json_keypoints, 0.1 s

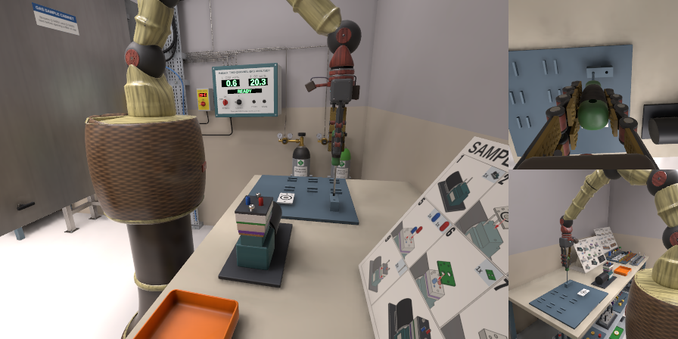R 636 -192 193, 0 0 -100, -22 -98 0, 30. Camera 426 -908 336, -4 96 -28, 100 3 -3
{"arm": {"points": [636.6, -191.8, 312.6, 641.5, -167.2, 192.6, 630.6, -216.1, 192.6]}}

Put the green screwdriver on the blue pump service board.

{"arm": {"points": [637.0, -191.4, 307.7, 638.7, -181.5, 187.7, 634.3, -201.1, 187.7]}}
